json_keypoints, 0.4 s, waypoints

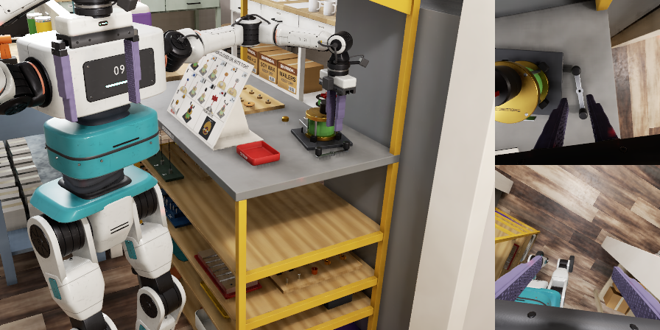R 385 -215 390, 0 0 -100, 0 -100 0, 128. L 350 636 101, 0 1 -100, 93 -37 0, 34. Base. Camera 1231 -768 727, -60 68 -43, 75 67 1
{"right": {"points": [384.7, -214.7, 510.3, 384.7, -140.7, 390.4, 384.7, -288.7, 390.3]}, "left": {"points": [349.9, 634.9, 221.3, 375.2, 625.6, 101.3, 325.1, 645.6, 101.3]}, "base": [0.0, 0.0, 0.000]}

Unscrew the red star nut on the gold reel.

{"right": {"points": [384.7, -214.6, 510.4, 384.7, -140.6, 390.4, 384.7, -288.6, 390.4]}, "left": {"points": [332.7, 654.4, 307.5, 374.4, 634.0, 187.5, 291.3, 675.2, 187.4]}}
